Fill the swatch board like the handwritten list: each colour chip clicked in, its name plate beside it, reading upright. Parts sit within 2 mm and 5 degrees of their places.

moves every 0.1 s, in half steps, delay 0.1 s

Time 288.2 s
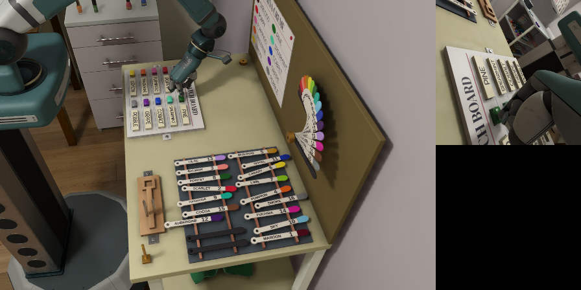C548 R473700483487599511425498434000t521544580i518545624m506544575e448582471

R502532501i499504501
R502532501
Ri499505502
R506532502i499505502
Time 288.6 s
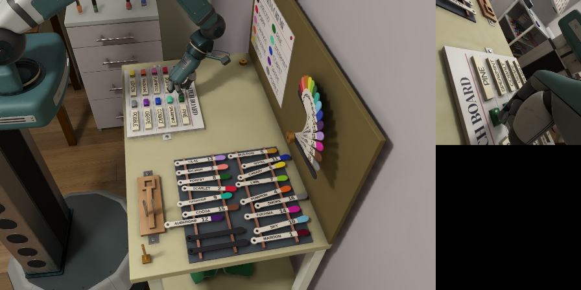C548 R473700483488599511425498434000t521544580i518543622m506544575e448582471

hold
R506530502i499507502
R506514502
R505496504i499507503
R499472504i498508503
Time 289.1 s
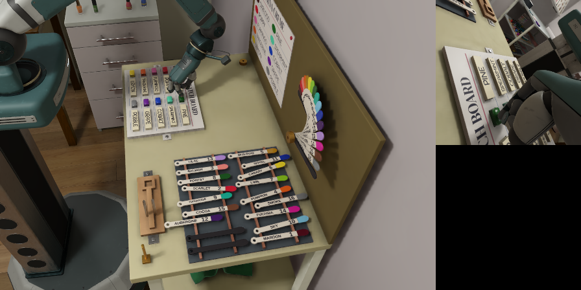C548 R473700483488599511425498434000t521544580i518546623m506544575e448582471

R491454505500496500500i499504502
R474462513500492500500i500498500
R462486526500488500500i501496499
R446500539500482500500i501497499
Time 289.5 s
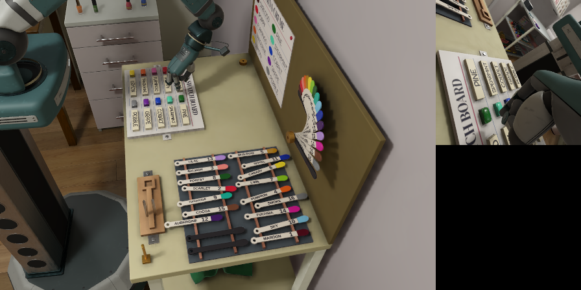C548 R470693486488599510428498431000t521544580i517550625m506544575e443576472

R436500546500478500500
R429500548500476500500i500499500
R429500548500474500500
R429500548500474500500
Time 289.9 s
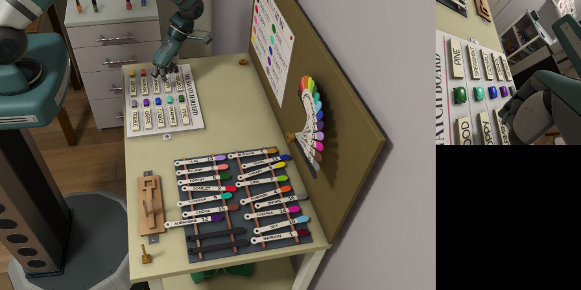C548 R458693495487599509438498422000t521544580i517548625m506544575e436573479

R429500548500474500500
R432500548500474500500
R433500546500474503500
R438500543500476503500
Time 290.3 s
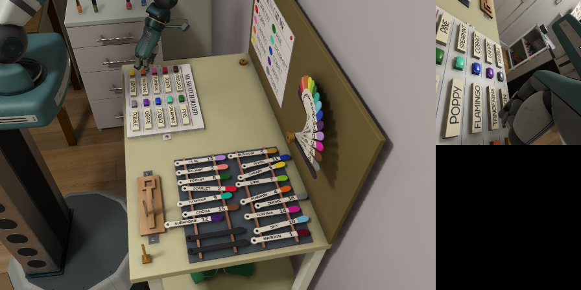C548 R442693506486599506454498411000t521544580i517547624m506544575e425571488

R445504538500478500500
R462520526500486500500
R479534514502490501500
R493532505
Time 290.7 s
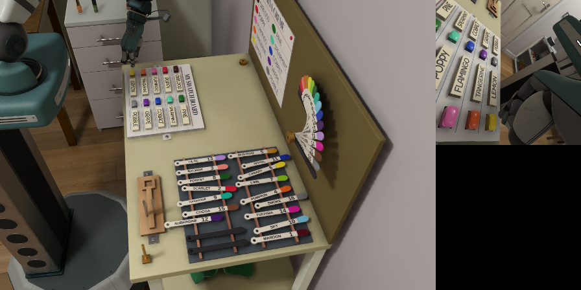C548 R429696514484599503469498405000t521544580i517547624m506544575e417574496

R499522502
R503518500
R503520500
R503524500
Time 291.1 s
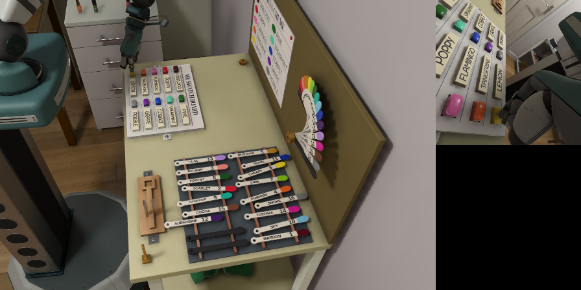C548 R429700515484599503470498405000t521544580i517546624m506544575e417576497

R502528501
R503530502
R503530502500500500500
hold
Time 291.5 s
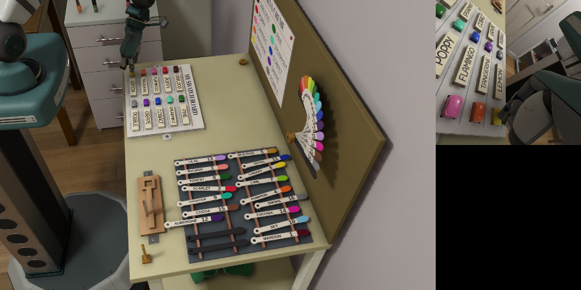C548 R428700514484599503470498405000t521544580i518544623m506544575e417576497

hold
R505512504
R505496504
R509484502i499504501
R516476500500502500500
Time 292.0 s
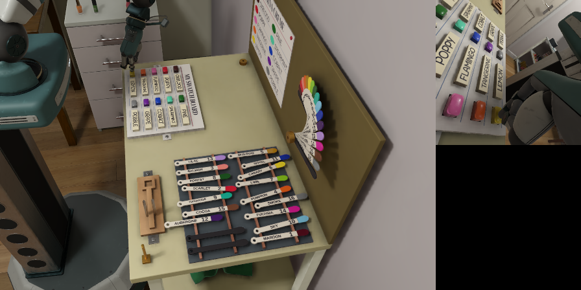C548 R429699515484599503470498405000t521544580i517547624m506544575e417575496

R529480502500506500500i500502501
R538494507500508500500i500502501
R538506507500508500500i500501500
R531512506500506500500
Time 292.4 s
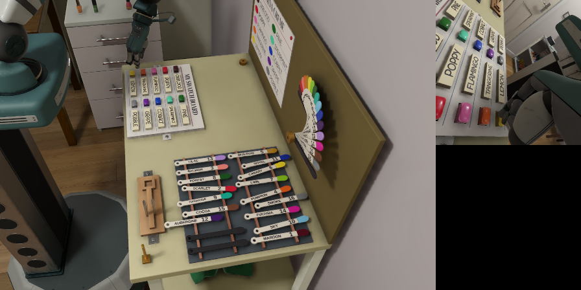C548 R436697516484599504465498406000t521544580i518548624m506544575e421576495

R516514502500504500500
R504516501
R499520502i500502501
R499522502
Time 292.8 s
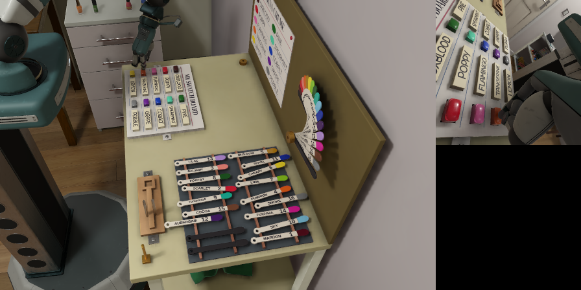C548 R438700516484599504463498407000t521544580i518545624m506544575e423580496

R500524500i499502501
R500530500i499503501
hold
R502530504i499506502
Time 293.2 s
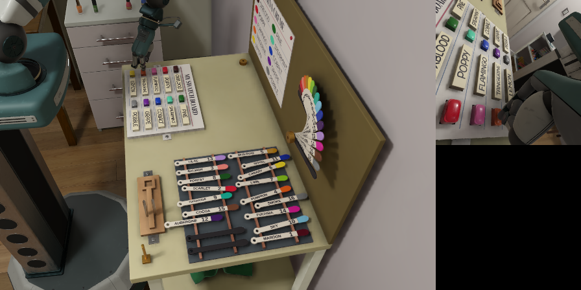C548 R438700516484599504463498407000t521544580i518543623m506544575e423580496

hold
hold
R502512504i498508503
R503496502i498509503
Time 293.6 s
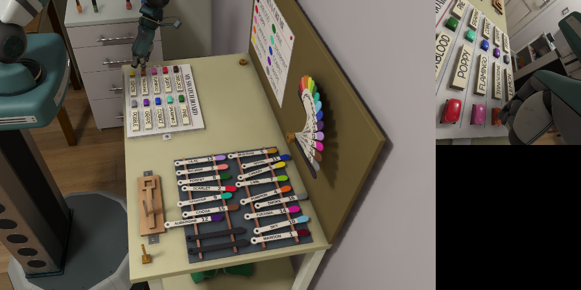C548 R438700516485599504463498407000t521544580i518544623m506544575e423580496

R509484502
R516476500500502500500
R529480502500506500500i500498499
R536494506500508500500i501496499
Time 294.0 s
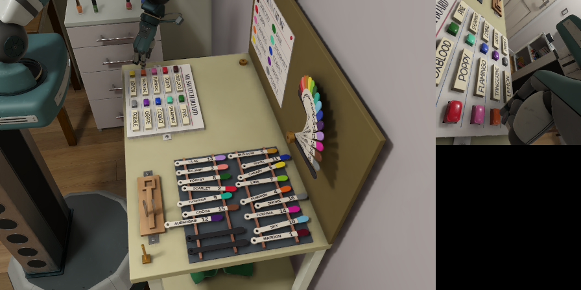C548 R441697517484599505461498408000t521544580i517551626m506544575e424578494

R535506507500506500500
R529512505500506500500
R518514504
R506518502i500499500
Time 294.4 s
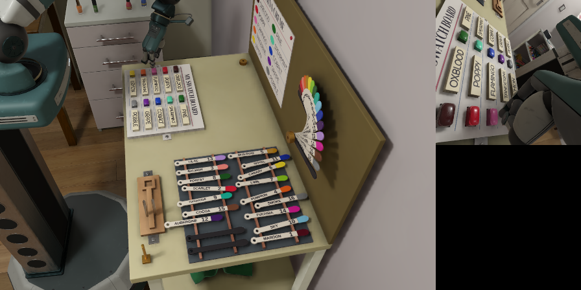C548 R447699518484599505458498409000t521544580i517549625m506544575e427582494

R500520500
R498522499
R500526500
R500530503
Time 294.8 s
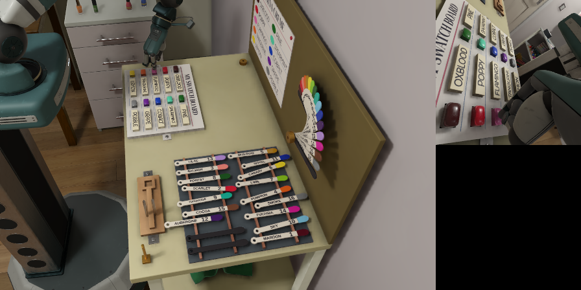C548 R447700518484599505457498410000t521544580i518545624m506544575e428584495

R502532504
hold
Ri499504501
hold
R503528505
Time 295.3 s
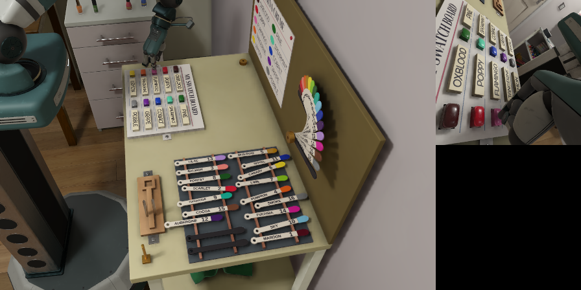C548 R447700518485599505457497410000t521544580i518545623m506544575e428584495

R503514505
R503498505i499504502
R508486503
R516476500502502501500
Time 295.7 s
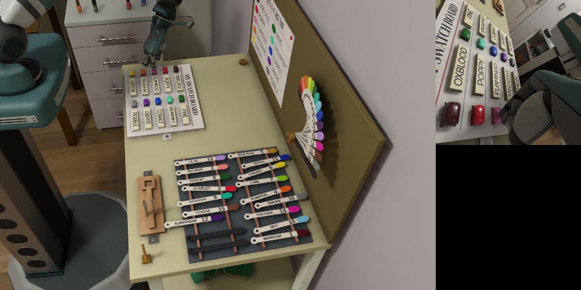C548 R447700519485599505457498410000t521544580i517549625m506544575e428583495

R529480502502504501500i500499500
R538492507500506500500
R538506507500506500500i500498499
R529514505500506500500
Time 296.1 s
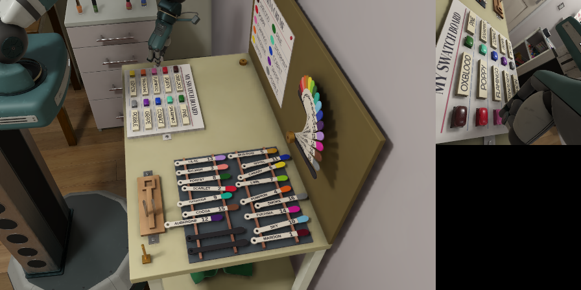C548 R453697520484599506455498411000t521544580i517548625m506544575e431585493

R516516502i500501500
R504516501i500502501
R500518500i500502501
R500522500
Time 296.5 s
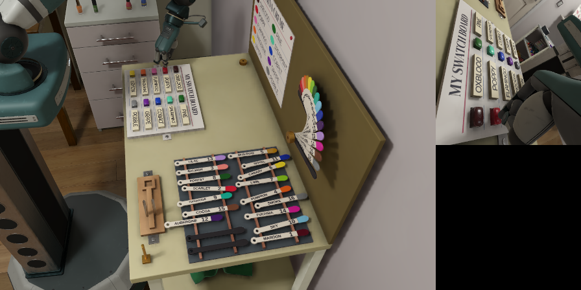C548 R457700520484599506453498412000t521544580i518546624m506544575e433589494

R500526500i499502501
R500530503i499503501
R500532503
Ri499503501
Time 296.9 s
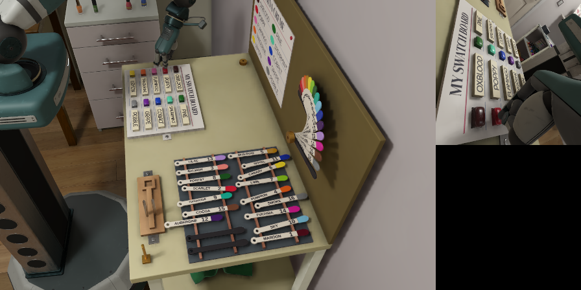C548 R457700520485599506452498412000t521544580i518545624m506544575e433589494

Ri499504501
Ri499505502
R503528502i499506502
R503514502i499507502
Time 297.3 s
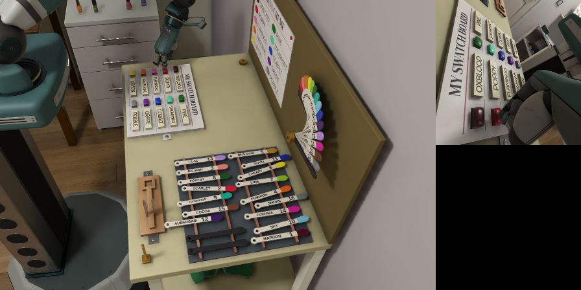C548 R456700520485599506452498412000t521544580i518545623m506544575e433589494

R503498502
R509486502i499506502
R514476501500502500500i498508502
R527480501500504500500i500498500
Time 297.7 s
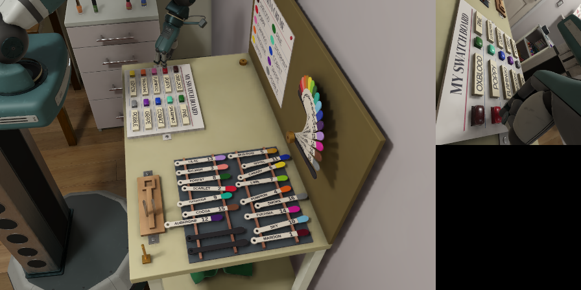C548 R457698521485599506453498412000t521544580i517552626m506544575e433588493

R536494506500506500500i501495498
R538506507500506500500i501496499
R531512506
R516516502i500498500
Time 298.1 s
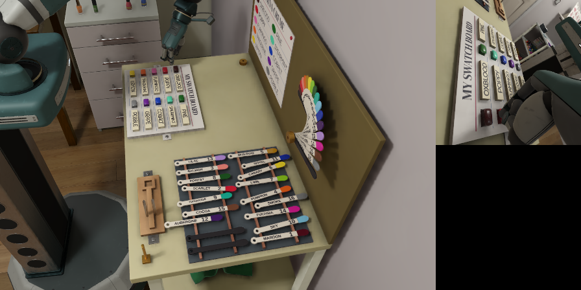C548 R464697522485599506449498414000t521544580i517549625m506544575e435591492

R504516501i500499500
R500520500
R500522500
R500528500
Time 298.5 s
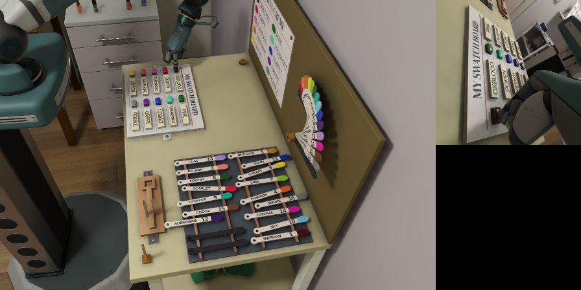C548 R466700522485599507449498414000t521544580i517547624m506544575e437595493

R502532501
hold
R503532502500500500500
hold
Ri499503501
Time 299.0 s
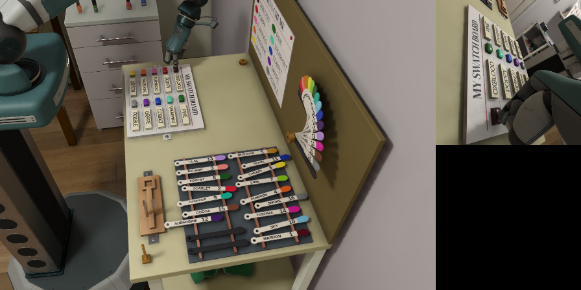C548 R466700522485599506448498414000t521544580i517546624m506544575e437596493

R503530500
R503516500i499504501
R503498502
R500482503
R491462505501498498500i499504501
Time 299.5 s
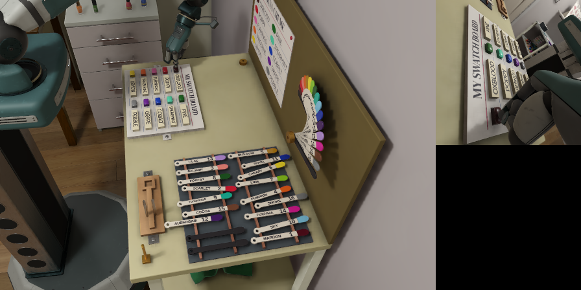C548 R466700522485599506449498414000t521544580i517547624m506544575e437595493

R472446519501492498500i500502501
R454440535500486500500
R443436547499482502500i500501500
R440436547500482500500
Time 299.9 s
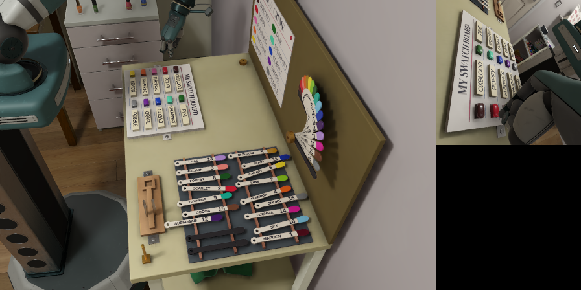C548 R459689528485599506455498411000t521544580i517548625m506544575e429585495

R450446537500484500500
R466458527499490502500
R484476513499494502500
hold
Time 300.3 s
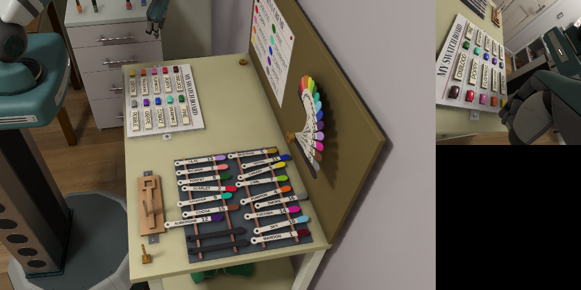C548 R449678535485599504464498407000t521544580i517548624m506544575e422580497

hold
hold
hold
hold
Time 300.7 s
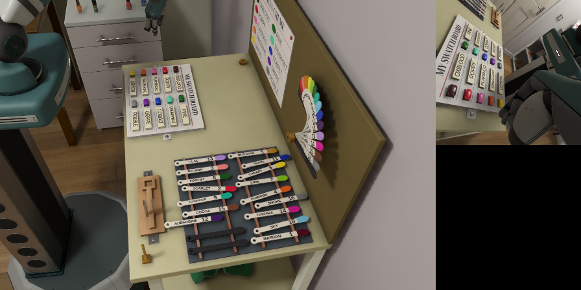C548 R449677535484599504464498407000t521544580i517548624m506544575e422580497

Rt500500502i499503501
Rt499498517i499517504m499501511
Rt497481538i500537504m498509532
Rt495458540i503547500m498538546
Rt496449523i504533497m499559536
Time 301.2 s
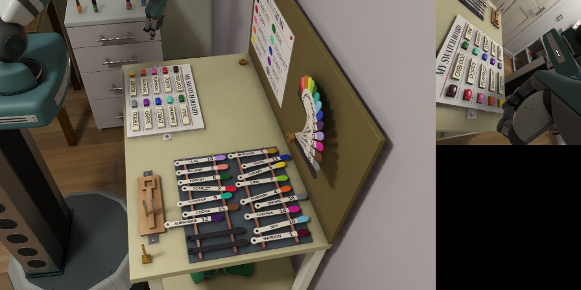C548 R449678535484599504464498407028t518527618i517584629m504555609e423581497

Ri504522495m500551516
Rt499482498m501524501
Rt499492498m500509499
hold
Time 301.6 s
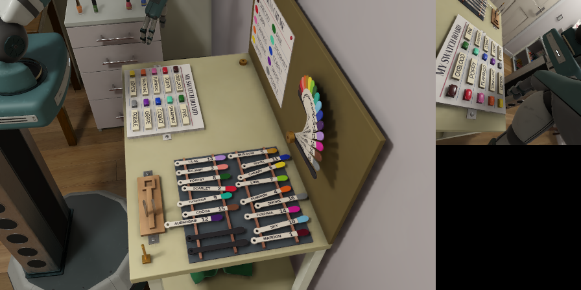C548 R449678535484599504464498407096t515490623i521602625m504604625e423581497

Rt500498500
hold
hold
hold
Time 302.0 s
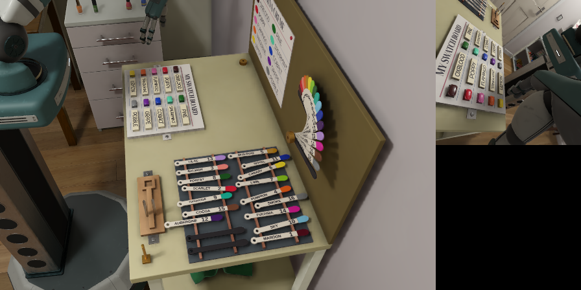C548 R449678535484599504464498407096t515487623i521602625m504606625e423581497

hold
hold
hold
hold
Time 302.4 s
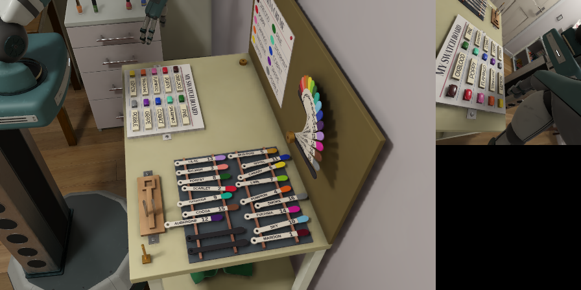C548 R449678535484599504464498407096t515488623i521602625m504606625e423581497

hold
hold
hold
hold
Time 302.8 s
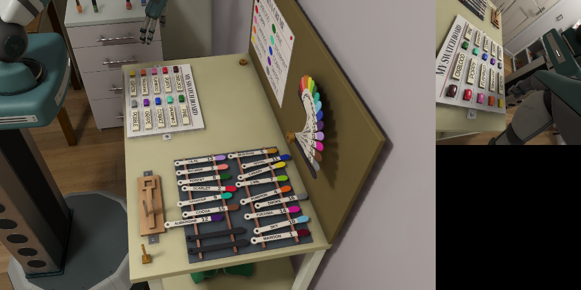C548 R449678535484599504464498407096t515488623i521602625m504606625e423581497

done
